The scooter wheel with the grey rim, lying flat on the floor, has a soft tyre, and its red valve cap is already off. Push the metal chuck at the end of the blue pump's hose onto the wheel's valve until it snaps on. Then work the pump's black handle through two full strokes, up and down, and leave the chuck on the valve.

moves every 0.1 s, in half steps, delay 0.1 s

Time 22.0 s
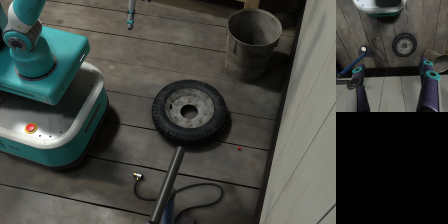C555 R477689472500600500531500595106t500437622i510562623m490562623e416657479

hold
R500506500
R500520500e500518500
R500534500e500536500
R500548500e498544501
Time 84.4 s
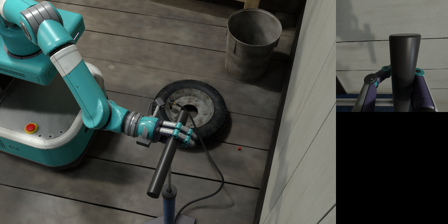C555 R512695367595503468503400500000t500501620i510511624m490511625e422664430

R502542499t500517489i500477490m500476490
R502540499t500520486i500474487m500473487
R502540499t500513491i500478489m500477489
R502540499t500505496i500485494m500484493
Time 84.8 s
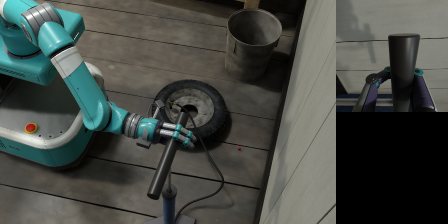C555 R512697367595503468503400500000t500507616i510507622m490507623e423664430

R502542499t500498501i500491498m500490497
R502542499t500492504i500496501m500495500
R502542499i500496500m500495500
R502540499
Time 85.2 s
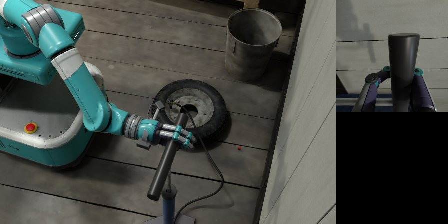C555 R512698367595502468503400500000t500505618i510508623m490508623e423665430

R502540499
R502540499t500507495i500485494m500484494
R502540499t500517489i500477489m500476489
R502540499t500519486i500474487m500473486
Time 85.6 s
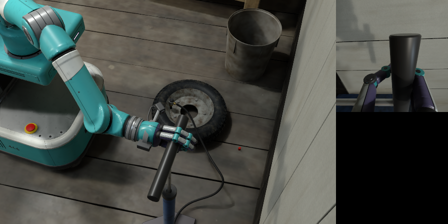C555 R512700367595503468503400500000t500502619i510510624m490510624e423666429

R502540499t500513492i500479491m500477490
R502540499t500505497i500486495m500484494
R502540499t500499501i500491498m500490498
R502540499t500493503i500496500m500495499
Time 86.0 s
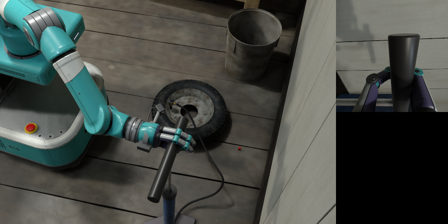C555 R512701367595502468503400500000t500507617i510507622m490507623e423667429

R502540499t500493503i500496500m500495499
R502540499m500494499
R502540499
R502540499t500507496i500485495m500484495
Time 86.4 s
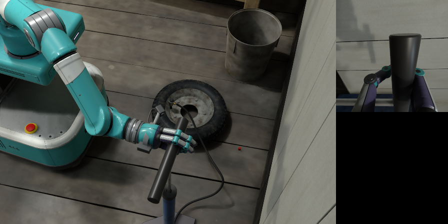C555 R512702367595502468503400500000t500501620i510511624m490510624e424668429

R502540499t500517489i500477489m500476489
R502540499t500520487i500474487m500473487
R502538499t500513491i500479490m500478489
R502536499t500505497i500486495m500484494
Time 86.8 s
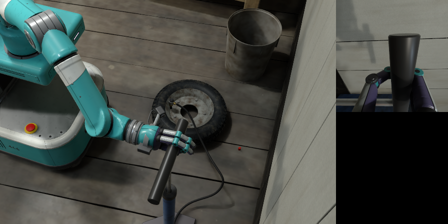C555 R512704367595502468503400500000t500507616i510506622m490507623e424669428

Rt500498501i500491498m500490497
R502534499t500492503i500496500m500495499
Rt500493503i500496500m500495500
hold
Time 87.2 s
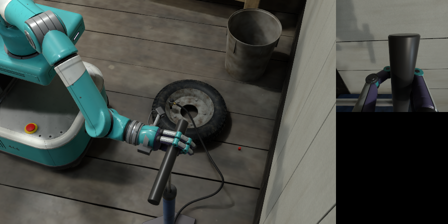C555 R512704367595502468503400500000t500505617i510508623m490508623e424669428

R502532499m500493499
R502536499t500504498i500488496m500487496
R502540499t500514491i500480491m500479490
R502542499t500520486i500475487m500473486
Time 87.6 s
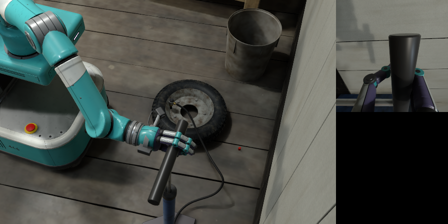C555 R512705367595502468502400500000t500502619i510509624m490509624e424670428

R502542499t500514492i500480491m500478490
R502542499t500505497i500487495m500486495
R502542499t500498501i500492498m500491498
R502542499t500493503i500497500m500495500
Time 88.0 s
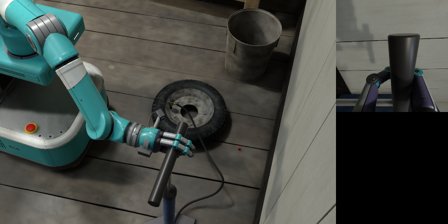C555 R512707367595502468502400500000t500507617i510506622m490506623e424671428

R502542499t500493503
R502542499m500494499
R502540499t500498501i500493498m500491497
R502538499t500509495i500484494m500482493
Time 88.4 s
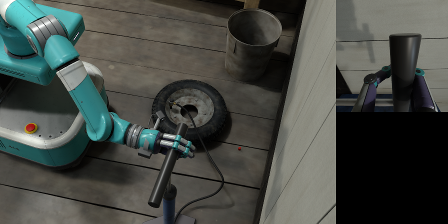C555 R512709367595502468503400500000t500501620i510510624m490511625e424672428

R502538499t500519488i500476489m500474488
R502540499t500519487i500475488m500474487
R502540499t500511492i500480491m500479490
R502538499t500504497i500487495m500485495
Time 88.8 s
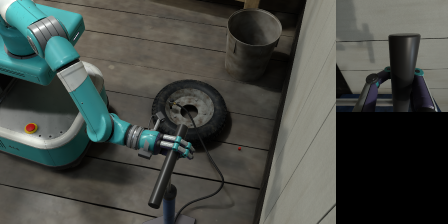C555 R512710367595502468503400500000t500507617i510507622m490507622e425673427

R502538499t500498501i500492498m500491498
R502538499t500492503i500497500m500495500
R502538499t500493503i500496500
R502538499
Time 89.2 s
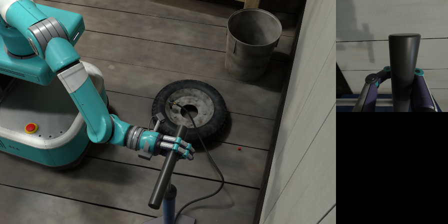C555 R512711367595502468503400500000t500504618i510509623m490509624e425674427

R502538499t500498501i500492499m500491498
R502538499t500510494i500484494m500482493
R502538499t500519488i500476489m500475488
R502538499t500519487i500475487m500474487
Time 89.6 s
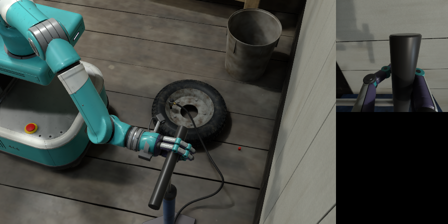C555 R512712367595502468502400500000t500502619i510510624m490510624e425674427

R502538499t500511493i500480491m500479491
R502538499t500503498i500487495m500486495
R502538499t500497502i500492499m500491498
R502538499t500492504i500497501m500495500
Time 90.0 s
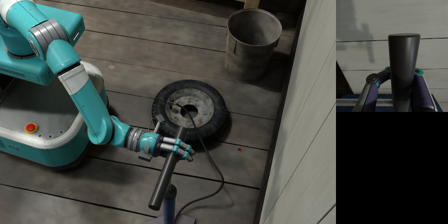C555 R512713367595502468502400500000t500508616i510507622m490507623e425675427

R502538499i500496500
R502538499
R502538499t500498501i500492498m500491498
R502538499t500509494i500483493m500482493
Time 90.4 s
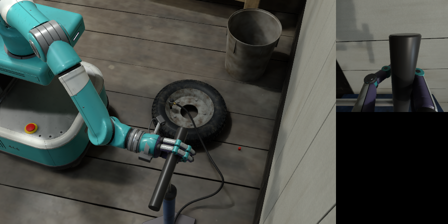C555 R512714367595502468502400500000t500500620i510511624m490511625e425676427

R502538499t500519488i500476489m500475488
Rt500519487i500475488m500473487
R502538499t500511492i500480491m500479490
Rt500504497i500486495m500486495
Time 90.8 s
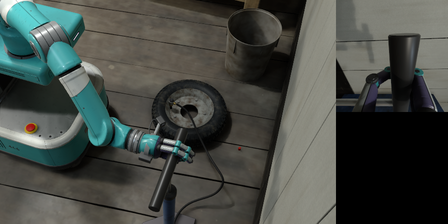C555 R512715367595502468502400500000t500508616i510507622m490506622e425676427

R502538499t500497501i500492498m500491498
R502538499t500492504i500497500m500496500
R502538499
R502538499
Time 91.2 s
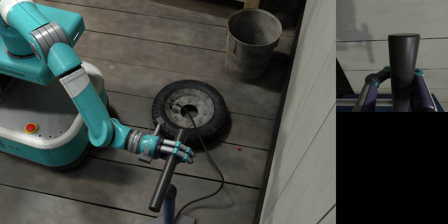C555 R512715367595502468502400500000t500505618i510508623m490508624e425677427

Rt500498501i500493499m500491498
R502536499t500510494i500484494m500482493
R502536499t500519488i500476489m500475488
R502536499t500519487i500474487m500473487
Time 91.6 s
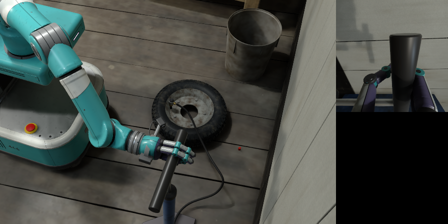C555 R512716367595502468502400500000t500502619i510510624m490510624e425677426

R502536499t500511493i500480491m500479491
R502536499t500504497i500487495m500486495
R502536499t500497501i500492498m500491498
R502536499t500492503i500497500m500495500
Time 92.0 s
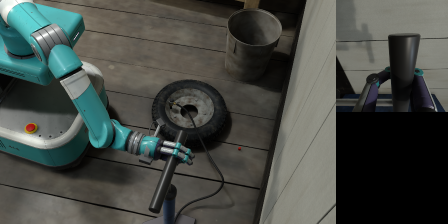C555 R512717367595502468502400501000t500507617i510507622m490507623e426678426

R502536499i500496500
R502536499m500494499
R502536499t500498501i500493499m500491498
R502536499t500509495i500484494m500483493
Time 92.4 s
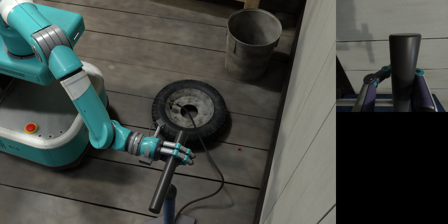C555 R512718367595502468502400501000t500500620i510510624m490511625e426679426

R502536499t500519488i500476489m500475488
R502536499t500519487i500475487m500474487
R502536499t500512493i500480491m500480491
R502538499t500504497i500487495m500486495
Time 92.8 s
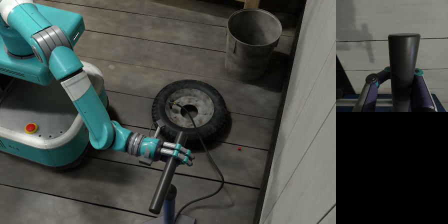C555 R512718367595502468502400501000t500507616i510506622m490506622e426679426

Rt500497501i500492498m500491498
R502536499t500492503i500497500m500496500
R500536500
R502536499
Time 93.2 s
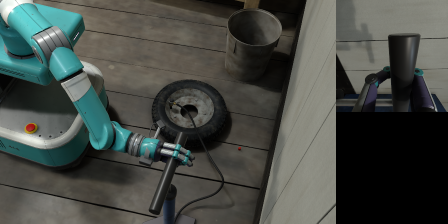C555 R512719367595502468502400501000t500505617i510508623m490508623e426680426

Rt500498502i500493499m500491498
Rt500510495i500484494m500482493
Rt500518488i500476489m500475488
Rt500519487i500475488m500474487
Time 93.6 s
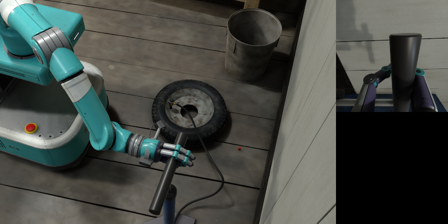C555 R512720367595502468502400501000t500504618i510509623m490508623e426680426

Rt500512492i500480491m500479491
Rt500504497i500487495m500486495
R500532500t500498501i500493498m500492498
Rt500493503i500497500m500496500
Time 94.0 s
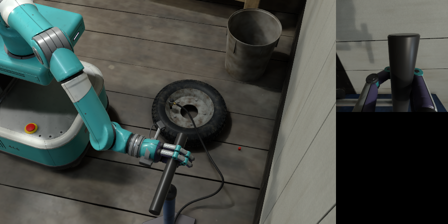C555 R512720367595502468502400501000t500506617i510506622m490506623e426680426

R502532499i500497500
R502534499
R502534499
R502536499t500505497i500488496m500486495
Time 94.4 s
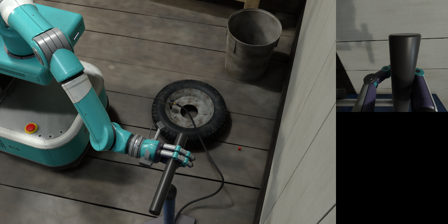C555 R512721367595502468502400501000t500501619i510510624m490510624e426681426

R500536500t500514491i500480492m500479491
R500534500t500520487i500475488m500474487
R502534499t500512493i500480491m500479491
Rt500504498i500487495m500486495
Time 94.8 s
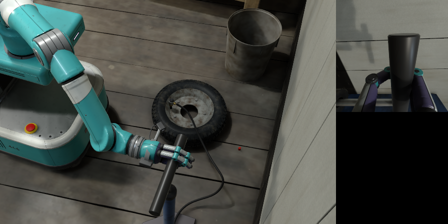C555 R512722367595502468502400501000t500507616i510506622m490506622e426682426

R500534500t500497501i500493498m500492498
R502534499t500493503i500497500m500496500
R502534499
R500534500t500495503m500494499
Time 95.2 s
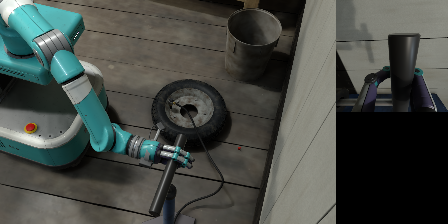C555 R512722367595502468502400500000t500504618i510508623m490509624e426682426

hold
R502532499t500505497i500487496m500486495
R502532499t500515491i500479491m500478490
R502534499t500520486i500475488m500473487
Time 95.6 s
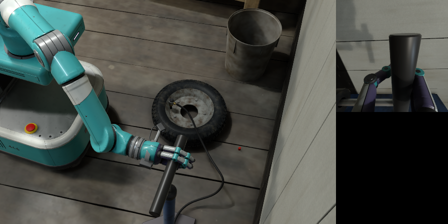C555 R512723367595502468502400500000t500503619i510509624m490509624e426683426

Rt500513492i500480491m500479491
R500534500t500505498i500487495m500486495
Rt500498501i500493498m500492498
R502534499t500493503i500497500m500496500
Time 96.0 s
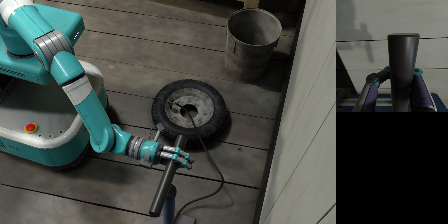C555 R512723367595502468502400501000t500506618i510507623m490507623e426683426

R502534499
R500534500
Rm500492498
R502534499t500505497i500487496m500486495
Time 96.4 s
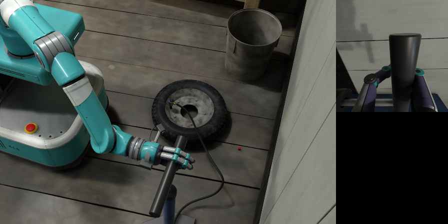C555 R512724367595502468502400501000t500500620i510510624m490511625e426683425

Rt500515490i500479491m500478490
Rt500520486i500475488m500473487
R500532500t500513492i500480491m500479491
R500534500t500505498i500487495m500486495
